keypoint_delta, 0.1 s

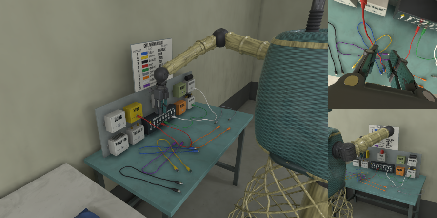R -36 526 1190, -4 100 3, 64 0 77, 32. Base. Camera 775, -1 40 92, 100 3 0

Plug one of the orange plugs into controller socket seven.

R560514512503501509507500492 B500500500
